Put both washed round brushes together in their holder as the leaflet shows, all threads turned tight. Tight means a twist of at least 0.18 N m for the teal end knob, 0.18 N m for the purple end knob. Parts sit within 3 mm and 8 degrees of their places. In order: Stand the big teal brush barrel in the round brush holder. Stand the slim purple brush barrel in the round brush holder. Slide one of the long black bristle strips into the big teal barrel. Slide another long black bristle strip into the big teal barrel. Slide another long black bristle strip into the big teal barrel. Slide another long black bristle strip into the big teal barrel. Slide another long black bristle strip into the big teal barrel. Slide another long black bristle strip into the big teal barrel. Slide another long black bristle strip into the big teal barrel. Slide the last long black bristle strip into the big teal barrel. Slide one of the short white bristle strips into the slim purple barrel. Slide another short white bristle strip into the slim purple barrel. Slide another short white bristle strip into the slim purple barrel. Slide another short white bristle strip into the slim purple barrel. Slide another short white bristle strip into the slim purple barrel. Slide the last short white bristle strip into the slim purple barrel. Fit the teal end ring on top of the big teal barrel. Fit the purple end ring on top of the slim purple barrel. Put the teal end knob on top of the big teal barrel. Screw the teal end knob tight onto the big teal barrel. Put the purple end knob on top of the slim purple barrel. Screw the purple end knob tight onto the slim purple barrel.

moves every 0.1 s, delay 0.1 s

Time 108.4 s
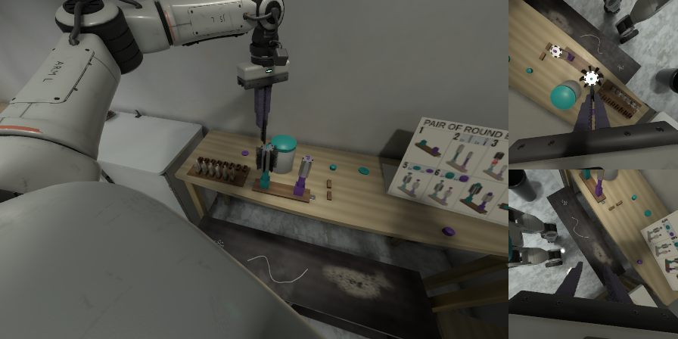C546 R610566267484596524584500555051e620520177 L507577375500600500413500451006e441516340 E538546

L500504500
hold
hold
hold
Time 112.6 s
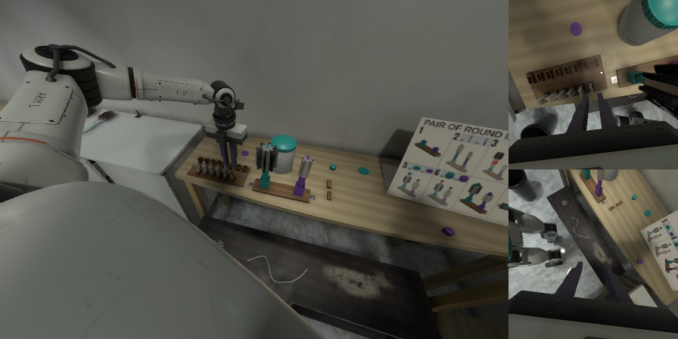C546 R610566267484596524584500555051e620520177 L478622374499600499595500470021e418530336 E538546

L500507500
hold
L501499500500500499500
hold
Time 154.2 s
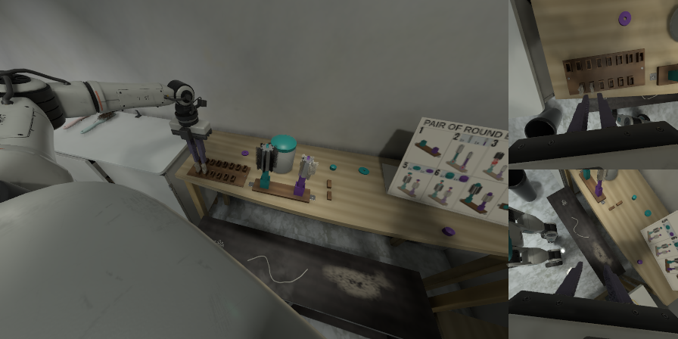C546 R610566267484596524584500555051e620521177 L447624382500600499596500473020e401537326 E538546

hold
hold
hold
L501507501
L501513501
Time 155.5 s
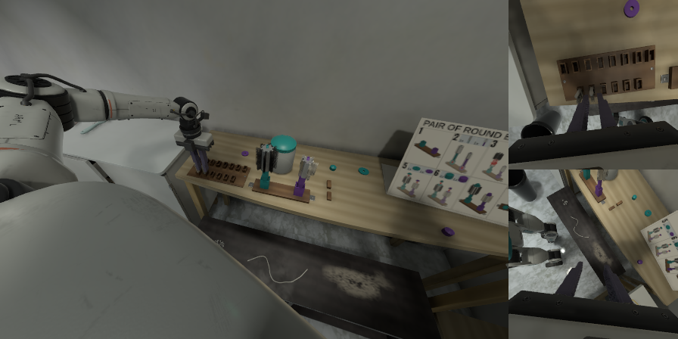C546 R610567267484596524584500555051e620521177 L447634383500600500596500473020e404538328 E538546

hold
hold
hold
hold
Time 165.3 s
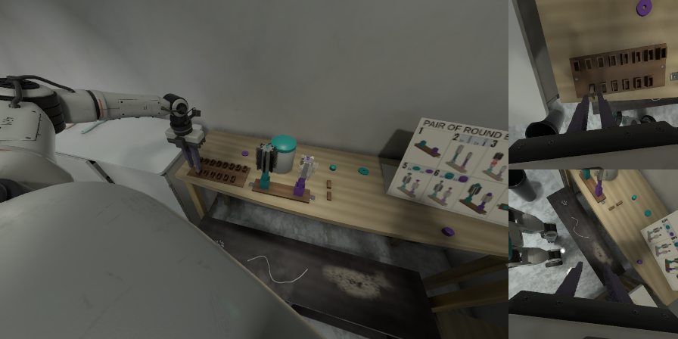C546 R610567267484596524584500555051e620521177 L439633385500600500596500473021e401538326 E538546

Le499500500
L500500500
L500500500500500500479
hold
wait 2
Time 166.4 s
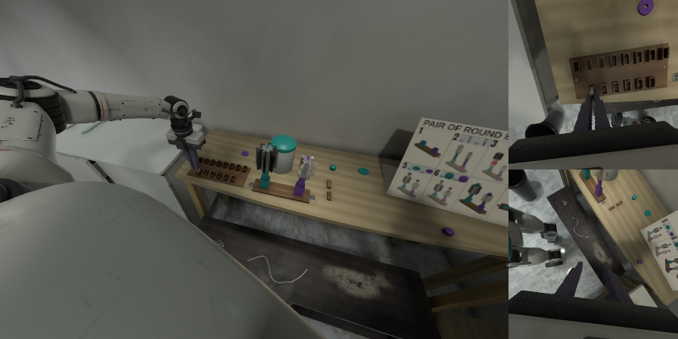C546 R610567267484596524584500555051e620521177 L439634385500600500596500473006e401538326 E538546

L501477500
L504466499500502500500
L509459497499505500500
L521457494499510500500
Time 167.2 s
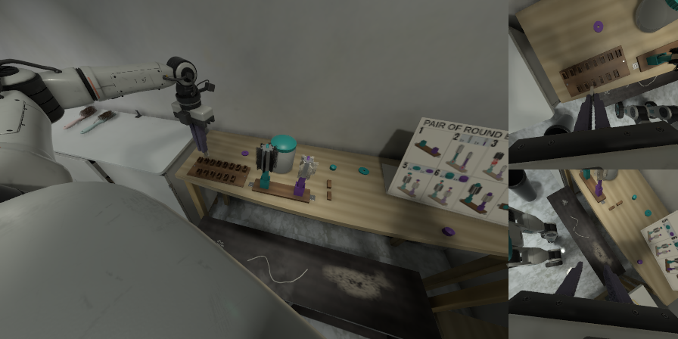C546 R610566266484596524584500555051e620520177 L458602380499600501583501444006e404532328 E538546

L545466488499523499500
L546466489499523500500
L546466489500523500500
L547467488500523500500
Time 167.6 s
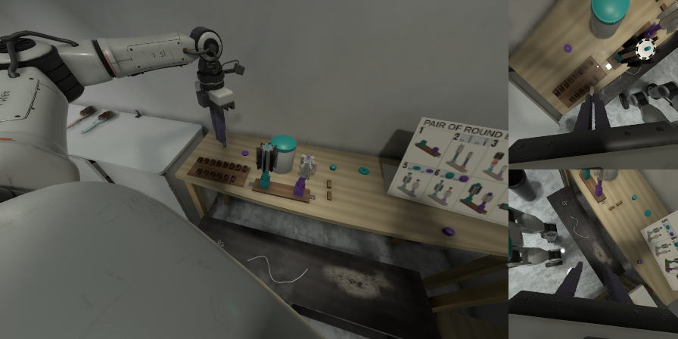C546 R610566267484596524584500555051e620520177 L478587375499600501558501419006e415524334 E538546

L548469488500523500500
L551475488499523500500e539481510
L553483487499523499500e541483508
L555492486500523499500
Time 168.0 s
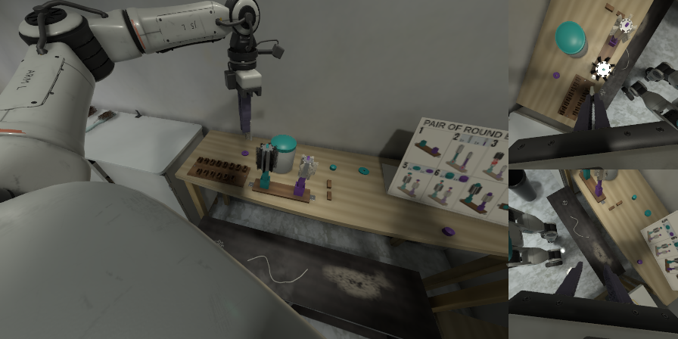C546 R610566267484596524584500555051e620520177 L500576369499600500526500404006e432516339 E538546

L556499486501523499500
L557503486500523500500
L556505487500522500500
L550510488500520499500
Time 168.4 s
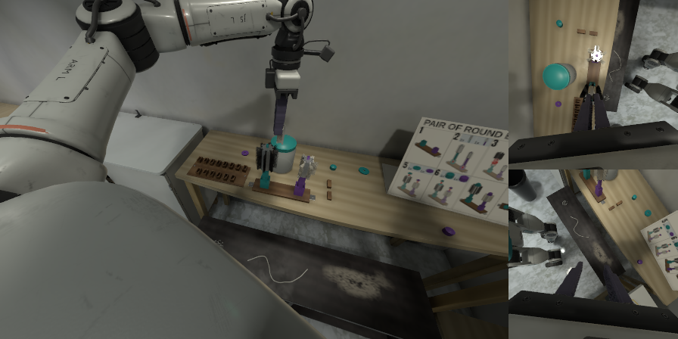C546 R610566267484596524584500555051e620520177 L525577363499600500492500400006e454515340 E538546

L541515490501518499500
L524519495501512499500
L509519499500505499500
L501512500
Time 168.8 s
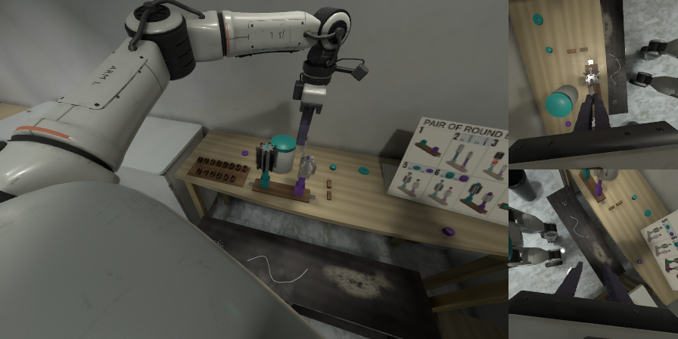C546 R610566267484596524584500555051e620520177 L537584360499600500473500404006e465518340 E538546

hold
L499500500500500500500
hold
hold
L500500500500501500500
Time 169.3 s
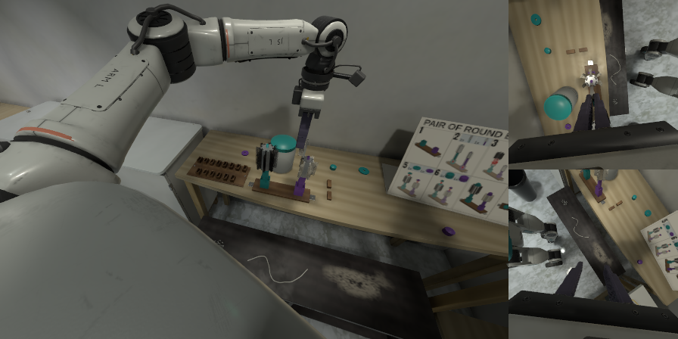C546 R610566267484596524584500555051e620520177 L537585360500600500473500404006e464519340 E538546

L500500500500503500500
L500501501500503500500
L500503501500502500500
L500504500
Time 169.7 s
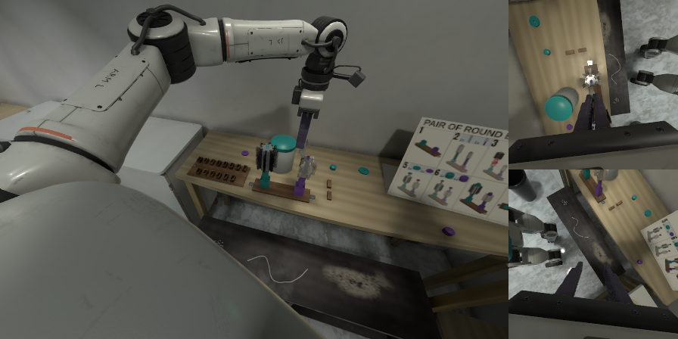C546 R610566267484596524584500555051e620520177 L537586361500600500470500405006e464519340 E538546

L500505500
L500505500
L500505500
hold
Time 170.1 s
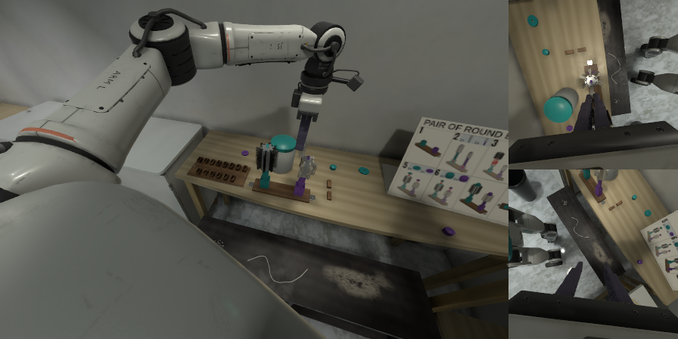C546 R610566267484596524584500555051e620520177 L537588360500600500469500405006e464520341 E538546

hold
hold
L500508500e500500500
L500517500
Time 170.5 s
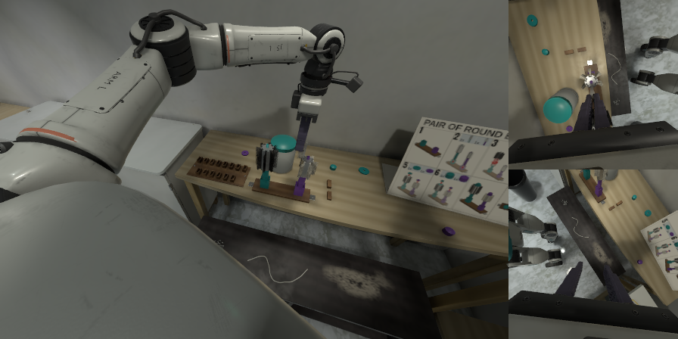C546 R610566267484596524584500555051e620520177 L537589361500600500470500405006e464520341 E538546

L500524500
L500526500
L500523500
L500517500
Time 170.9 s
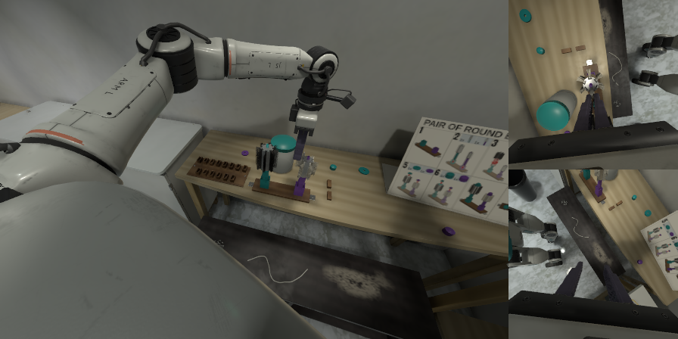C546 R610566267484596524584500555051e620520177 L537600360500600500470500405006e464525341 E538546

L500513500
L499510500
L500506500
hold
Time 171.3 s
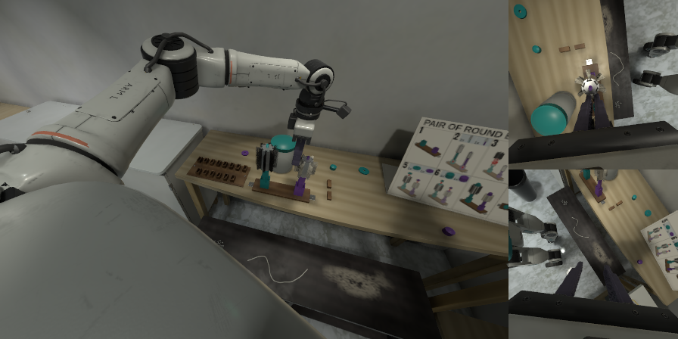C546 R610566267484596524584500555051e620520177 L537604361500600500470500405006e464527342 E538546

hold
hold
L500501500500500500510
L500501500500500500509
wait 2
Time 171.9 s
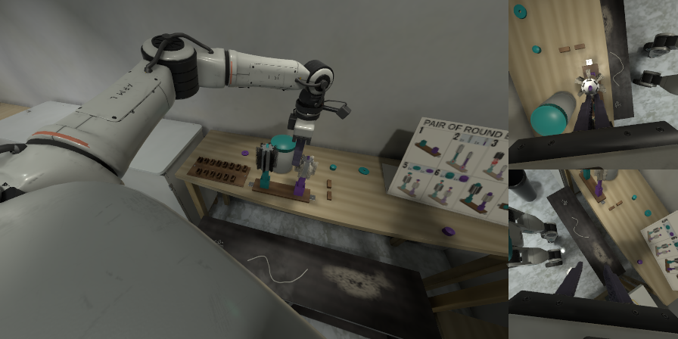C546 R610566267484596524584500555051e620520177 L537604360500600500470500405016e464527342 E538546

L500493500
L500483500
L500471500
L498463499
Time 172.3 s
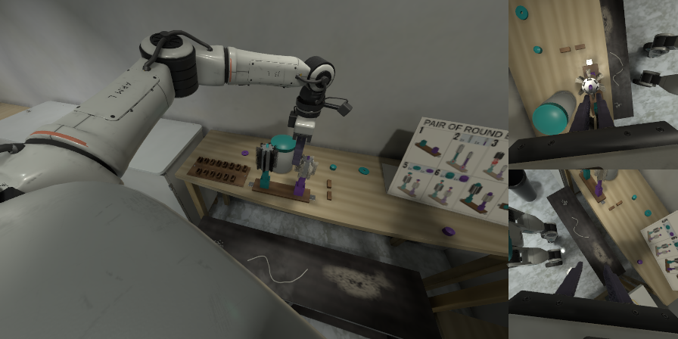C546 R610566267484596524584500555051e620520177 L537599360500600500470500405015e464524341 E538546

L491459496500498499500
L478460491500494498500
L465463486499491497500e457481498
L457467482498489497500
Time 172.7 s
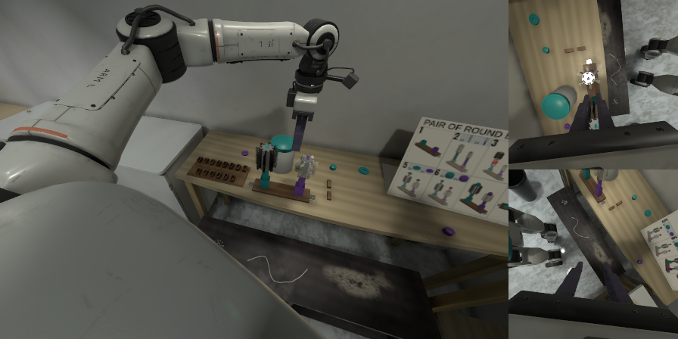C546 R610566267484596524584500555051e620520177 L530582358503600500475501403015e452516341 E538546

L455472480498488497500
L456475481499489497500
L464479484499491497500
L474484489499493498500
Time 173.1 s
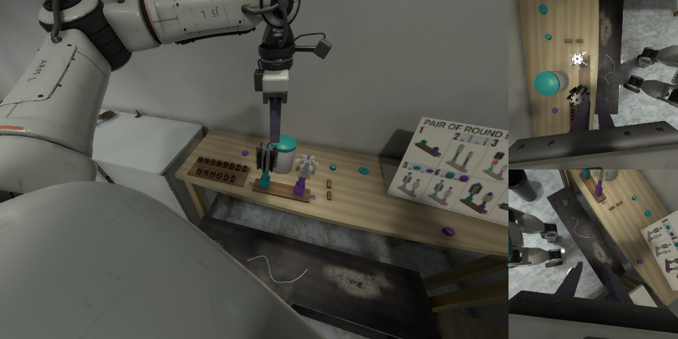C546 R610566267484596524584500555051e620520177 L511570350509600501491501400015e430514337 E538546

L485491494
L494497498
hold
L500500500499499500500
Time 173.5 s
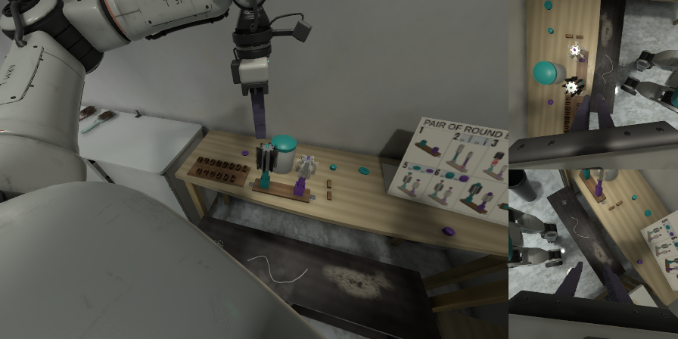C546 R610566267484596524584500555051e620520177 L506566348510600500496501400015e426515336 E538546

hold
L500500500500500500500
B500500502
B500500508
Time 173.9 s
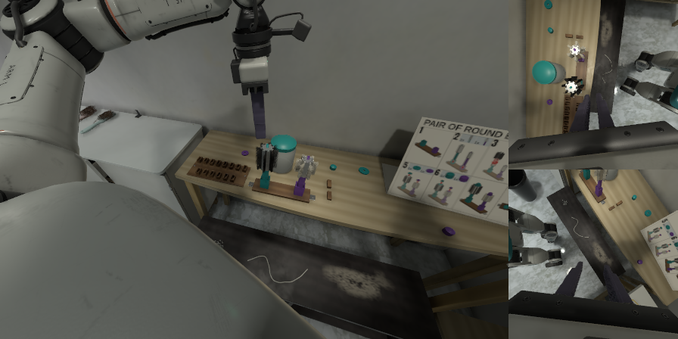C546 R610566267484596524584500555051e620520178 L506566347510599500496500400015e426515336 E538546

B500500516
B500500525
L499501500 B500500533
R500500501 B500500540
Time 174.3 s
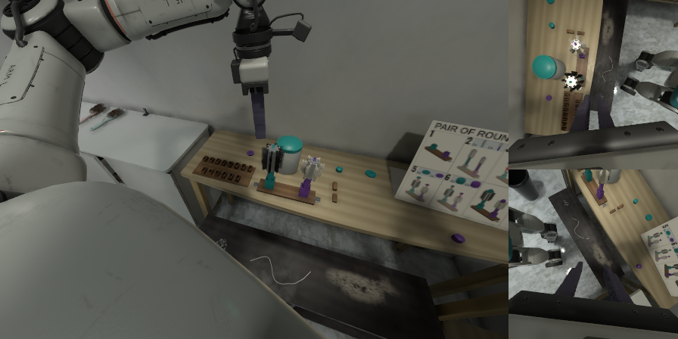C546 R610566267484596524584500555051e620520179 L506566347510600500496500400015e424515335 E538546

L499500500 B500500547
R499500501 B500500554
B500500561
L499500500 B500500566
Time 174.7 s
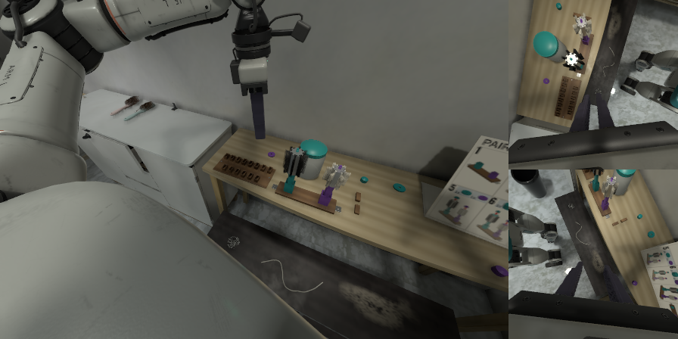C546 R610566267484596524584500555051e621520181 L505566347510600500496500400015e423515335 E538546

B500500570
B500500574
B500500578
B500500580
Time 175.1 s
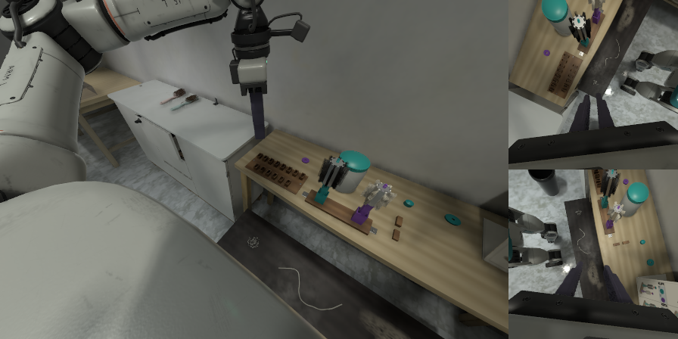C546 R610566267484596524584500555051e621520182 L505566347510599500496500400015e422515334 E538546

B500500581
B500500581
R500500501 B500500581
B500500580
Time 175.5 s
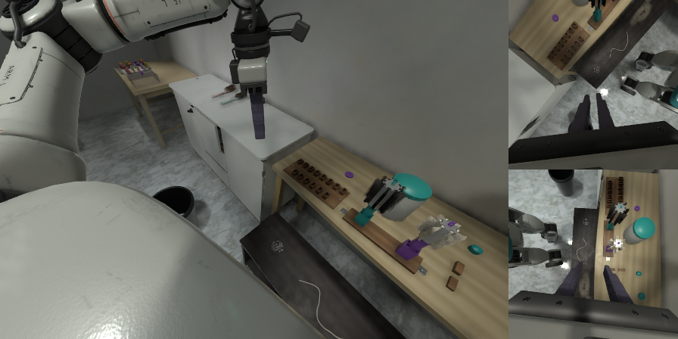C546 R610566267484596524584500555051e621520182 L505566347510599500496500400015e422515334 E538546

R500500500 B500500578
B500500575
B500500571
B500500566
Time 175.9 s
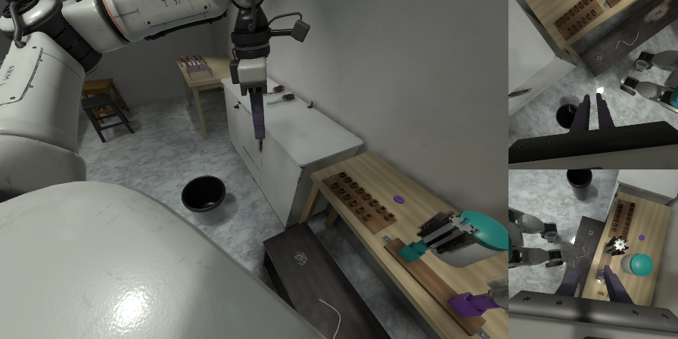C546 R610566267484596524584500555051e621520181 L505566347510599500496500400015e423515334 E538546

B500500560
B500500554
R500500499 B500500548
B500500541
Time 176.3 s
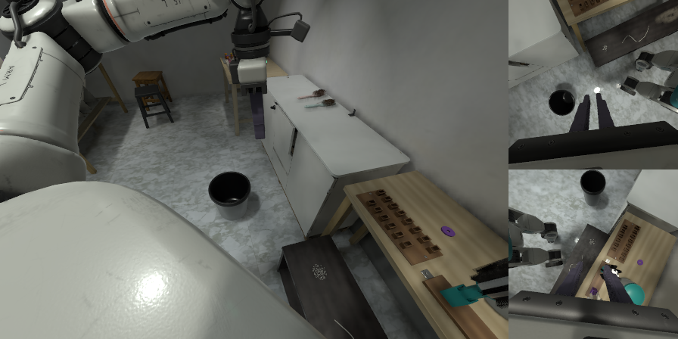C546 R610566267484596524584500555051e620520180 L505566347510599500496500400015e424515335 E538546

B500500534
L501500500 B500500525
R501500499 B500500517
L501500500 B500500508
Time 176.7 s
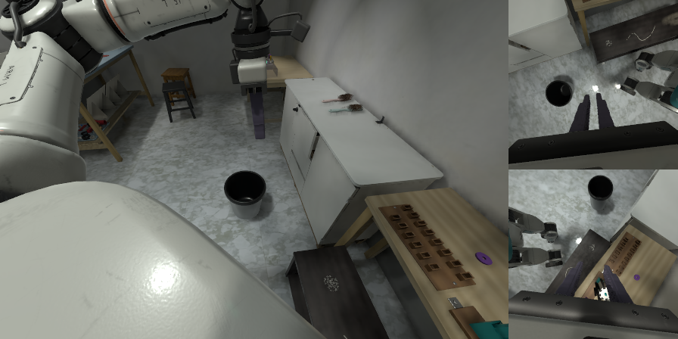C546 R610566267484596524584500555051e620520178 L505566347510599500496500400015e425515336 E538546

L501500500
hold
hold
hold
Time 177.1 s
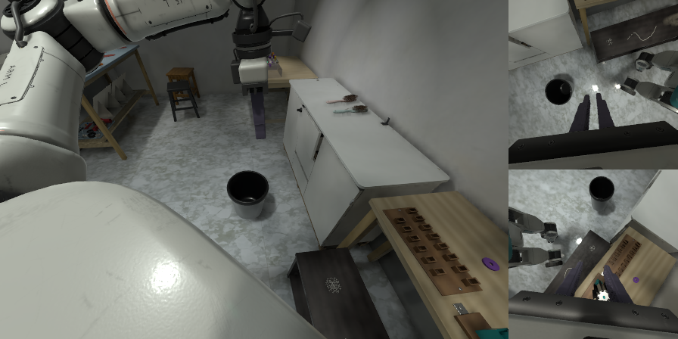C546 R610566267484596524584500555051e620520177 L506566347510600500496500400015e426515336 E538546

R500501500 L500501500
R500506500e500506500 L500506500e500506500
R500514500e500514500 L500514500e500514500
R500521500e500520500 L500521500e500520500
R500524500e500522500 L500524500e499522500
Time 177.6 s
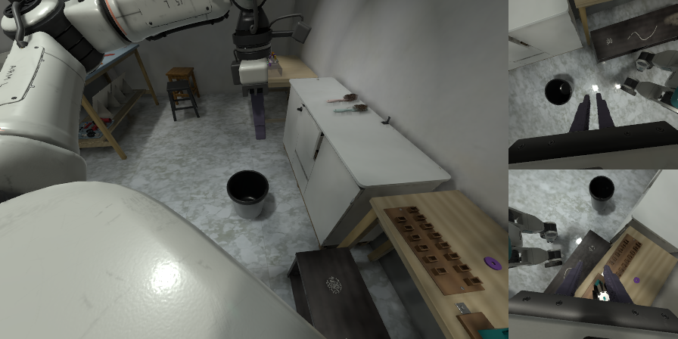C546 R610567267484596524584500555051e620522177 L506567347510600500496500400015e426516336 E538546

R500525500e500523499 L500525500e499523500
R500522500e500522500 L500521500e500522500
R500514500e500518501 L500514500e501518500
R500505500
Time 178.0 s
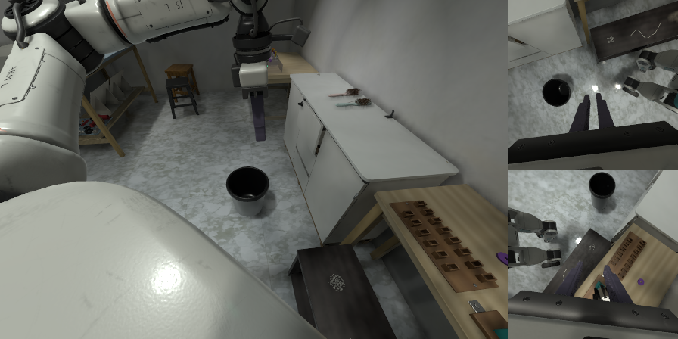C546 R610567267484596524584500555051e620522177 L506567347510600500496500400015e426516336 E538546

hold
L500500500
hold
hold
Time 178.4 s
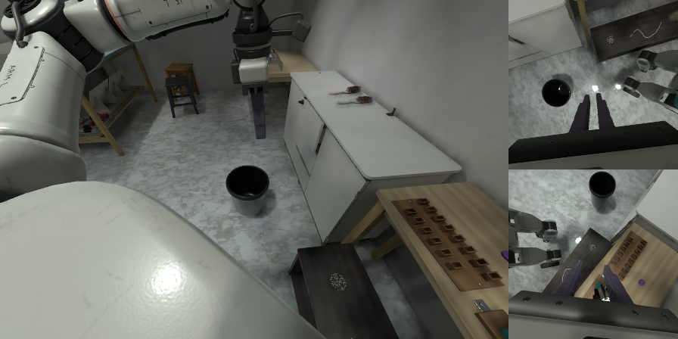C546 R610566267484596524584500555051e620521178 L506567348510599500496500400015e426515336 E538546

E498500
E485500
E461498
E431496
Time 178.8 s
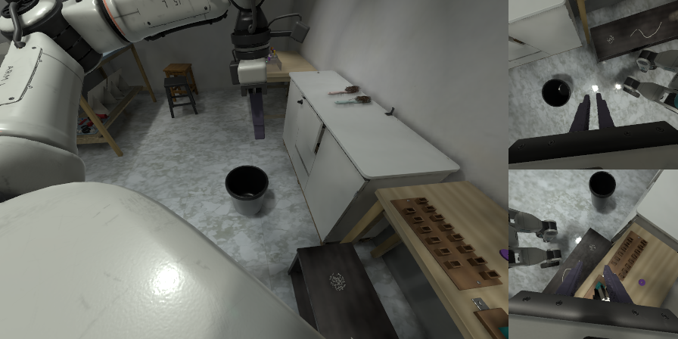C546 R609567270483596524582500557051e622521181 L502567348510600500500500400015e423515334 E536546

E401494
E376492
E356491
E343490
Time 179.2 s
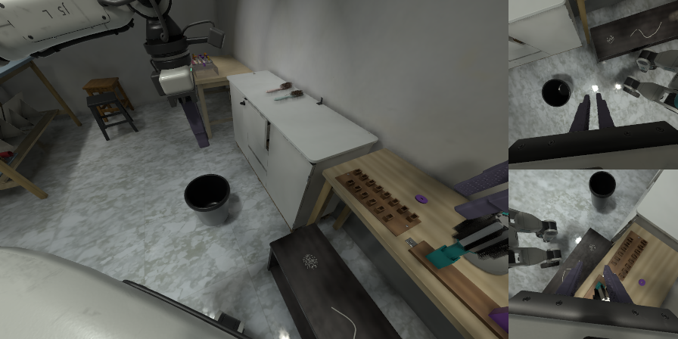C544 R583567312475596514550500586051e632521237 L454567337509600504542500409015e388515291 E511544

E338490
E341490
E352491
E370492
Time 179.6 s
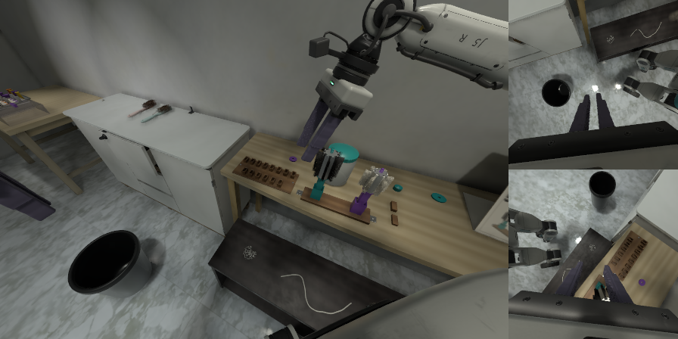C542 R513568345471596495483500599051e599522319 L398568282504600509590500457015e377516204 E471542

E395494
E426496
E458498
hold
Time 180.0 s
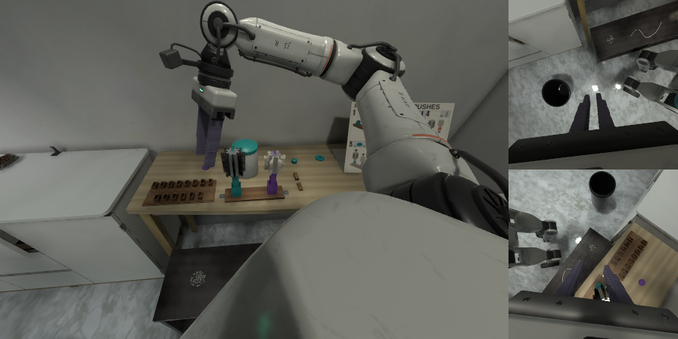C540 R463568339476596483442500582051e552522353 L386568232500600510600500500015e401517154 E446540

hold
hold
hold
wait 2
R508502508500508500500
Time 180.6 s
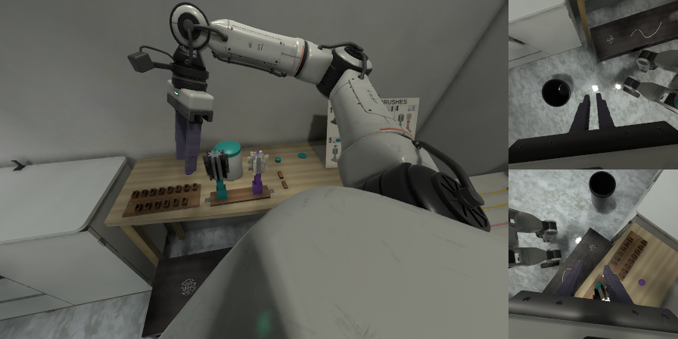C540 R459568338477596482439500579051e547522355 L387568228499600510600500504015e404517149 E443540

R517504517500517500500
R527506528500526499500
R534507536501534498503
R539508540501539498500
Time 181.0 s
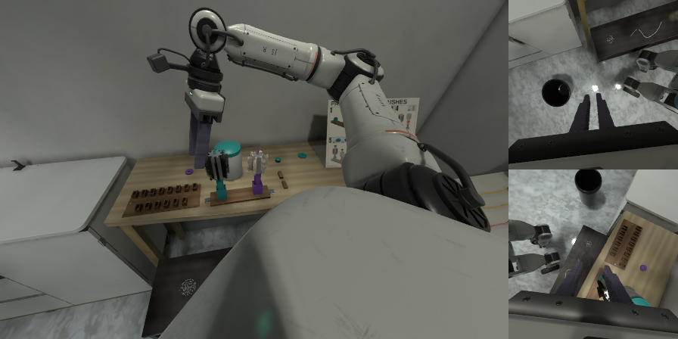C540 R468570347473596490466500594051e560528353 L387568228499599510600500504015e404517149 E443540

R542509542500541499500
R542509542500541499500
R543509542500541498500
R543509542500542497500
